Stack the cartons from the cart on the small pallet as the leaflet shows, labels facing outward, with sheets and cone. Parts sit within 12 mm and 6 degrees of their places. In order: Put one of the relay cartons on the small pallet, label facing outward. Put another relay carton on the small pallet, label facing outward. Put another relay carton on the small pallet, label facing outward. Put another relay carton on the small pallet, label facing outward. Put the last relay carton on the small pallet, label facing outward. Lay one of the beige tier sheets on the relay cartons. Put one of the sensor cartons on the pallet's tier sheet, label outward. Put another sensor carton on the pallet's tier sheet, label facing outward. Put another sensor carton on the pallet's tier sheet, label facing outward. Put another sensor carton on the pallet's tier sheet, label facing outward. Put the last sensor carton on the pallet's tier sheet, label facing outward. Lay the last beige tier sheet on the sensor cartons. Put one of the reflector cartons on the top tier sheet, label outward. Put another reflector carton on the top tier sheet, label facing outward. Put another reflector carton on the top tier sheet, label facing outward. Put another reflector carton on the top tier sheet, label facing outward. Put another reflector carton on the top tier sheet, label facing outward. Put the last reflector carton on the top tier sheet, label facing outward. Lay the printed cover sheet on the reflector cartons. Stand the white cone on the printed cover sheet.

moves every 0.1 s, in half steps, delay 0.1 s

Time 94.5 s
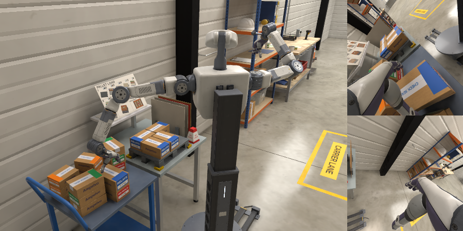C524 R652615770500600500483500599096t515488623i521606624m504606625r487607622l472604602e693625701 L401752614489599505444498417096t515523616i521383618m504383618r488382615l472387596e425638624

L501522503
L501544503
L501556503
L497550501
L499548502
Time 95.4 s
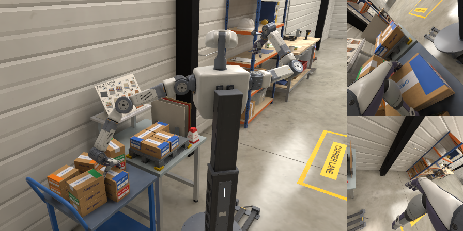C524 R652615770500600500483500599096t515488623i521606624m504606625r487607622l472604602e693625702 L402766614489599505444498417096t515524616i521383618m504383618r488382615l472387596e429654623

Lt500497502i500504503m500504503r500504503l500505504
Lt500495503
Lt500496502i500505503m500504503r500505503l500508506
Lt500501499i500501500m500505503r500505503l500508505
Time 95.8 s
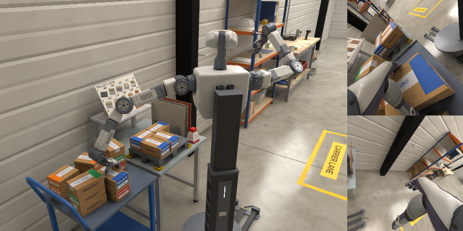C524 R652615770500600500483500599096t515488623i521606624m504606625r487607622l472604602e693625702 L401766614489599505444498417096t515522618i521385619m504386621r488386617l472391599e429654623

Lm500505503r500505503
Lm500505503r500505503
Lm500505502r500505502
Lm500501500r500503501l500498499
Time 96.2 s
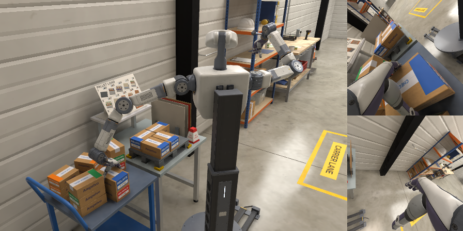C524 R652615770500600500483500599096t515488623i521606624m504606625r487607622l472604602e693625701 L402766614489599505444498417096t515524616i521386619m504391625r488392621l472398603e429654623

Lt500488505i500506502m500503500
Lt501475508i500513505m500507501r500503501
Lt501466508i500518505m500511501r500505501
Lm500513502r500508502
Lt501472505m500514502
